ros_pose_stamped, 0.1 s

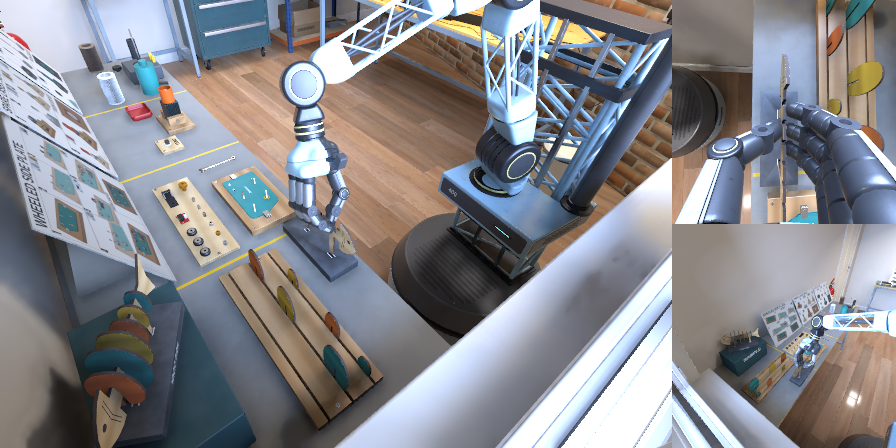R 697 22 876, 5 42 -91, 99 6 9, 0, tips 0 -13 175, 30 9 177, 0 9 177, -30 9 177. Camera 985 522 1439, -38 -60 -71, -86 52 2
pose: {position: {x: 0.6968, y: 0.0221, z: 0.8765}, orientation: {x: -0.661, y: -0.719, z: -0.175, w: 0.124}}
gripper: {position: 0.0000}
thumb: {thumb_x: 0.0000, thumb_y: -0.0125, thumb_z: 0.1749}
index: {index_x: 0.0303, index_y: 0.0092, index_z: 0.1774}
middle: {middle_x: 0.0000, middle_y: 0.0093, middle_z: 0.1772}
ring: {ring_x: -0.0303, ring_y: 0.0092, ring_z: 0.1775}

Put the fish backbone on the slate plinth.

pose: {position: {x: 0.6967, y: 0.0223, z: 0.8717}, orientation: {x: -0.661, y: -0.719, z: -0.176, w: 0.123}}
thumb: {thumb_x: 0.0000, thumb_y: 0.0036, thumb_z: 0.1671}
index: {index_x: 0.0303, index_y: 0.0006, index_z: 0.1737}
middle: {middle_x: 0.0000, middle_y: 0.0008, middle_z: 0.1732}
ring: {ring_x: -0.0303, ring_y: 0.0005, ring_z: 0.1736}
